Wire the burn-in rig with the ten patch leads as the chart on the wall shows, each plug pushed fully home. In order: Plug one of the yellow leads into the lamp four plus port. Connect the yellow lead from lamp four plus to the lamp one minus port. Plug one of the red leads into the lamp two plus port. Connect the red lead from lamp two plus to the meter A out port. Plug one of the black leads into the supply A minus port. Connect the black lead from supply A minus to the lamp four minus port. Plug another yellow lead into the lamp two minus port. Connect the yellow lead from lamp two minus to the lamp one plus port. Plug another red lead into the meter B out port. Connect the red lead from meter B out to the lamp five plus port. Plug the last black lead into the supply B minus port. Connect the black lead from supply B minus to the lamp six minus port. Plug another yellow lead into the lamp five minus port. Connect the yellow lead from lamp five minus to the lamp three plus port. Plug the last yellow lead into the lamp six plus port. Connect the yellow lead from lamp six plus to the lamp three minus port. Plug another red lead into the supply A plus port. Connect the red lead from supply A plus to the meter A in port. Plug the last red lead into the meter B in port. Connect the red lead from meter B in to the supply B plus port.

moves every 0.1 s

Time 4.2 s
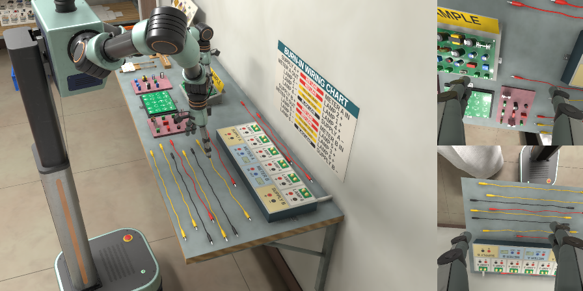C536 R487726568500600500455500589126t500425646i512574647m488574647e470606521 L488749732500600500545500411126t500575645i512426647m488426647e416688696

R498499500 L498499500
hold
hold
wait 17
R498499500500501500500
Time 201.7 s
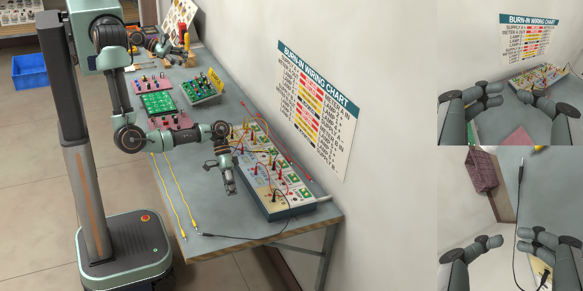C536 R515766542519571432508568573018t500482630i512517630m488517630e429714556 L468717713591533474473500404018t500518630i512483630m488483630e337710721

R479508491506537483500
R481507493505537482500
R481507494504537481500
R481507494503538481500
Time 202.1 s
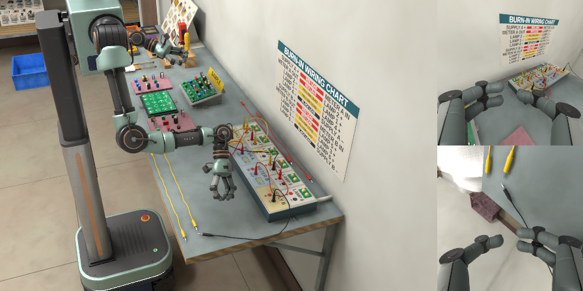C536 R507769539501573432561554558018t500482630i512517630m488517630e431713556 L468717713591533474473500404018t500518630i512483630m488483630e337710721

R482508495502537482500
R482507496502538482500
R483507497501538482500
R484506498500538482500
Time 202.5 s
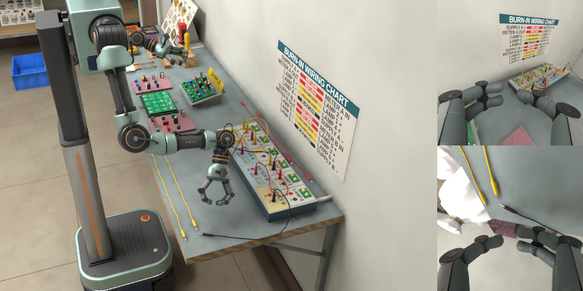C536 R499773538484576437593533516018t500482630i512517630m488517630e433712555 L468717713591533474473500404018t500518630i512483630m488483630e337710721

R484507499499538483500
R484506500498538484500
R485506501498539485500
R486506501497539485500
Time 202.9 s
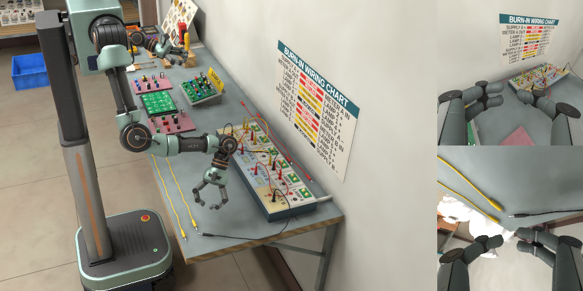C536 R493776538469580448592510462018t500482630i512517630m488517630e435710553 L468717713591533474473500404018t500518630i512483630m488483630e337710721

R486505502497539486500
R486505502497539488500
R487504503496539490500
R488504504495541491500
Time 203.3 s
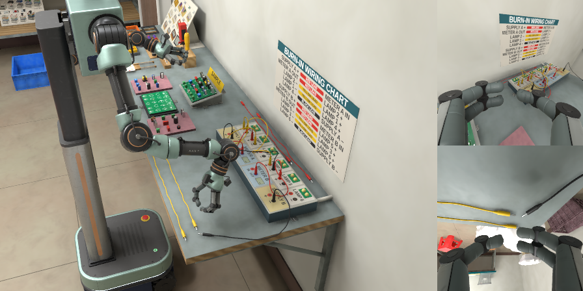C536 R488778539459583462563495422018t500482630i512517630m488517630e437707549 L468717713591533474473500404018t500518630i512483630m488483630e337710721

R490503505495541492500
R490503505495542494500
R491503505495541497500
R492502505494541499500
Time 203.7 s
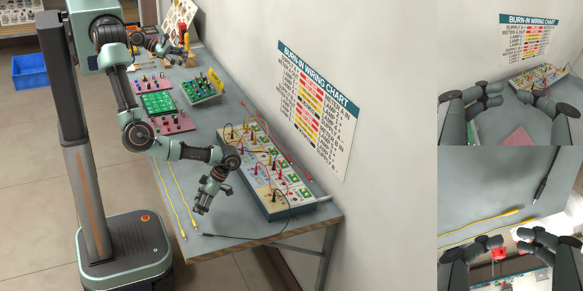C536 R484780542449584483508485401018t500482630i512517630m488517630e439704546 L468717713591533474473500404018t500518630i512483630m488483630e337710721

R493501506493540501500
R493500506493538502500
R495501506495531503500
R497501504496525504500
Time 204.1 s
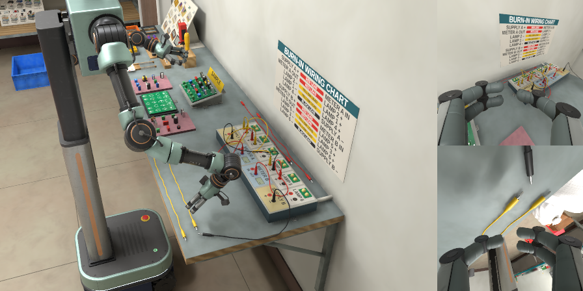C536 R481781545443582506454475415018t500482630i512517630m488517630e441702544 L468717713591533474473500404018t500518630i512483630m488483630e337710721

R499501503497515503500
hold
hold
hold
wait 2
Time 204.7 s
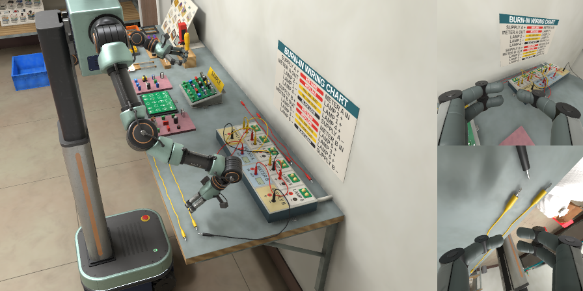C536 R481781546442581510447472420018t500482630i512517630m488517630e442702545 L468717713591533474473500404018t500518630i512483630m488483630e337710721

R498499500
hold
hold
hold
B501497500
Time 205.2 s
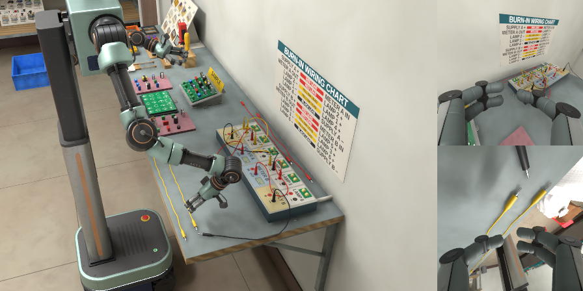C536 R481781545442581510448472419018t500482630i512517630m488517630e442702545 L468717713591533474473500404018t500518630i512483630m488483630e337710721

B504487500
R499499500 B509472500
B514458500
B515454500
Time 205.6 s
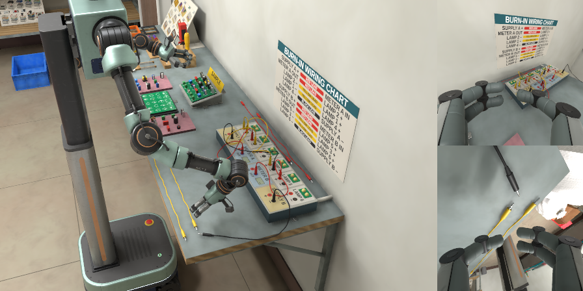C536 R488781536442581509448472420018t500482630i512517630m488517630e448702536 L475717704591532474473500404018t500518630i512483630m488483630e343710713

B514458500
B510470500
hold
hold
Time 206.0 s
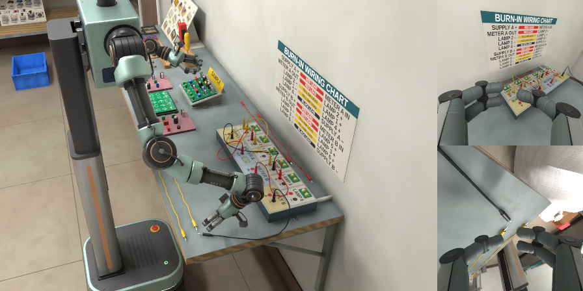C536 R497782525442581510448473419018t500482630i512517630m488517630e456702525 L484717692591533475473500404018t500518630i512483630m488483630e351710703

hold
hold
hold
hold
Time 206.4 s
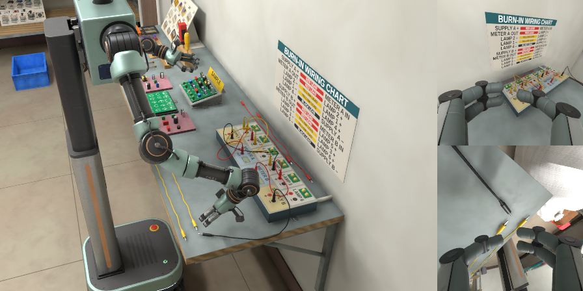C536 R494781528442581509448472420018t500482630i512517630m488517630e456702526 L481717696591532474473500404018t500518630i512483630m488483630e351710703

hold
hold
hold
hold
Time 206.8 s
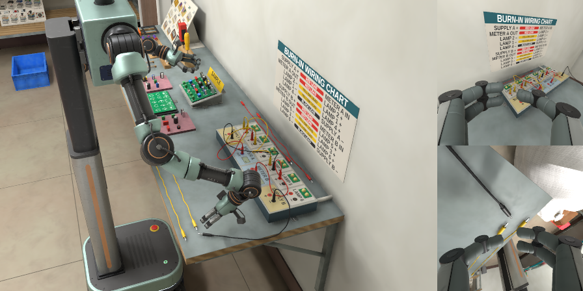C536 R495781527442581510448472419018t500482630i512517630m488517630e456702526 L483717694591533475473500404018t500518630i512483630m488483630e351710703

R499497500
R500489499
R500483499
R500501499
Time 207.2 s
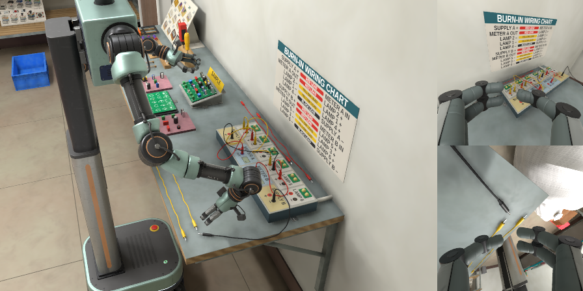C536 R495777527442581510448472419018t500482630i512517630m488517630e455700523 L483717694591533475473500404018t500518630i512483630m488483630e351710703

R500525499
R500533500
R501526500
R501514500
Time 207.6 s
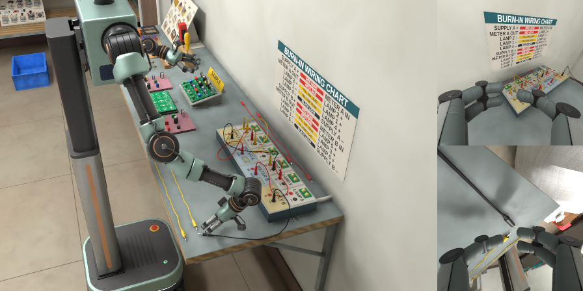C536 R496789526442581510448472420018t500482630i512517630m488517630e460704531 L483717695591533475473500404018t500518630i512483630m488483630e351710703

hold
R498499499
hold
R499500500
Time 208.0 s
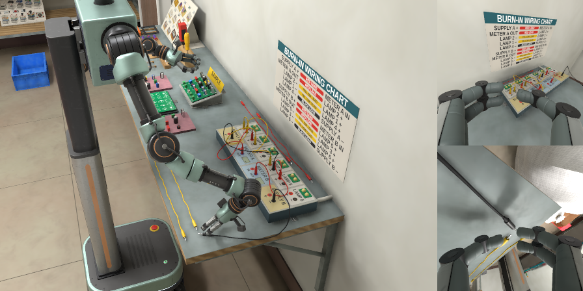C536 R496790526442581510448472419018t500482630i512517630m488517630e460705532 L482717694591533475473500404018t500518630i512483630m488483630e351710703

R499507500500499500500
R498515499500498500500
R498516499
R499512500
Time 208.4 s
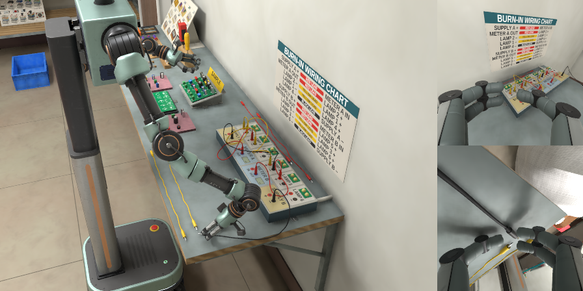C536 R495795526442581509449472419018t500482630i512517630m488517630e463706536 L483717694591533475473500404018t500518630i512483630m488483630e351710703

R500507501
R499505500
Rt500504501i500496501m500495501
Rt500504501m500495500
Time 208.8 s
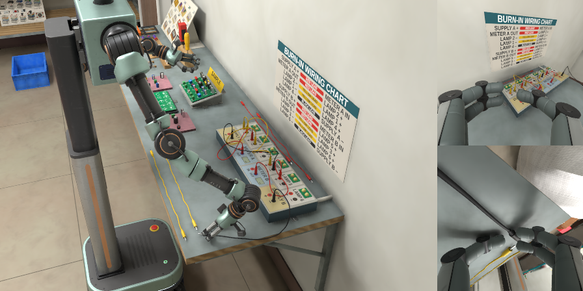C536 R496796526443581509449474418014t500485629i512516631m488515631e465706537 L482717695591533474473500404018t500518630i512483630m488483630e351710703

Ri500495500m500495500
Rt500503501i500495500m500495500
Rt500503501i500495500m500495500
Rt500504500i500495500m500495500
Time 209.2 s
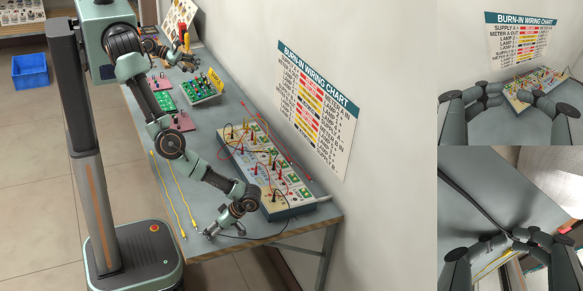C536 R496796526443581509449474418005t500488630i512511631m488509631e465706537 L482717695591533474473500404018t500518630i512483630m488483630e351710703

Rt500504500i500495500m500495500
Rt500504500i500495500m500496500
Rt500505496i500496498m500496497
Rt500511491i500492495m500493494
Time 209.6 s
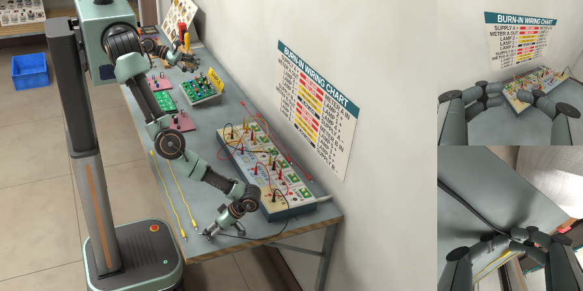C536 R496796526442581509449473418001t500489630i512509630m488504629e465706537 L482717695591533474473500404018t500518630i512483630m488483630e351710703

Rt500515487i500488492m500490492
Rt500514491i500487493m500491495
R500498500i500488495
R500493500
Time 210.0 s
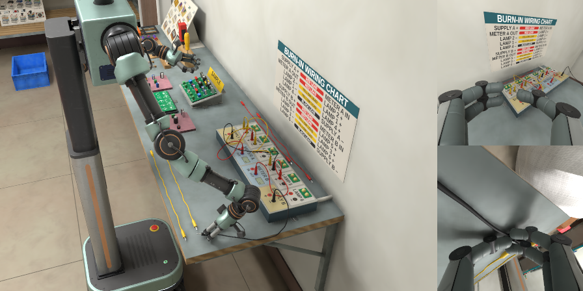C536 R495796526442581509449472419000t500494627i512507628m488500627e465706537 L482717694591533474473500404018t500518630i512483630m488483630e351710703

R500486500i500487495m500494497
R499479500t500509494i500490496m500496498
R498477501t500506497i500492498m500498500
R497479500t500505497i500494498m500499500
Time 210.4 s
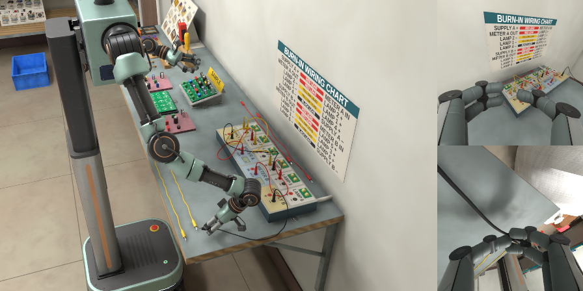C536 R496789526442581508449472419000t500493628i512507630m488500628e460705532 L483717694591533474473500404018t500518630i512483630m488483630e351710703

R498485500
R499492500i500493497m500498499
hold
hold
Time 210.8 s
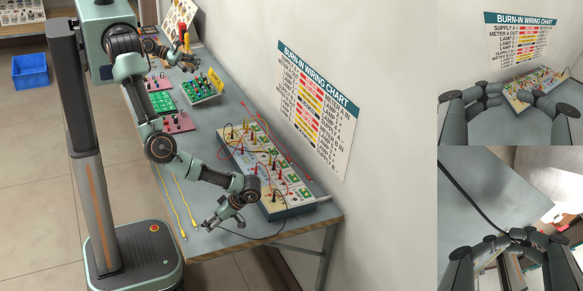C536 R495786526442581509449472419000t500493629i512507630m488500628e458704529 L483717694591533475473500404018t500518630i512483630m488483630e351710703

hold
hold
R502487502
R508474504
R520465508501497497500
